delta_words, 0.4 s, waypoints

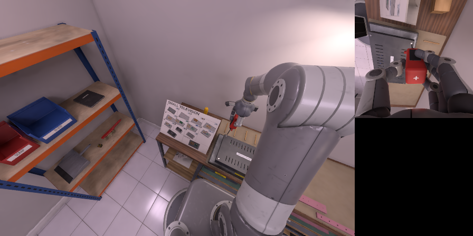R 383 613 458, 8 100 3, 34 -5 94, 35, tips 0 -29 175, 30 11 177, 0 29 179, -30 4 177. Base. Head 28 52. Camera 1743, 0 79 62, 100 0 0

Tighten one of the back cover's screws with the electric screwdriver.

R down 12 away 1 close 15t500527489i500495498m500474491r500495498 E499500
